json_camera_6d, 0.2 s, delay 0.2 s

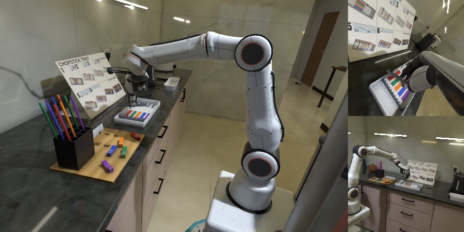R -208 -71 993, -8 85 52, -24 -52 82, 0, tips 21 56 177, 34 78 178, 9 77 178, -14 61 79, -31 60 72. Base. Camera 1309, 9 -90 -42
{"arm": {"position": [-0.208, -0.071, 0.993], "rotation": [-0.967, 0.058, -0.248, -0.241, -0.519, 0.820], "gripper": 0.000, "thumb": [0.021, 0.056, 0.177], "index": [0.034, 0.078, 0.178], "middle": [0.009, 0.077, 0.178], "ring": [-0.014, 0.061, 0.079], "little": [-0.031, 0.060, 0.072]}, "base": [0.000, 0.000, 0.000]}

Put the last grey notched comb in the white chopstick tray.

{"arm": {"position": [-0.183, -0.094, 1.071], "rotation": [-0.994, -0.066, 0.088, 0.109, -0.508, 0.855], "gripper": 0.000, "thumb": [0.021, 0.064, 0.174], "index": [0.033, 0.074, 0.176], "middle": [0.009, 0.073, 0.176], "ring": [-0.014, 0.062, 0.079], "little": [-0.031, 0.060, 0.072]}, "base": [0.000, 0.000, 0.000]}
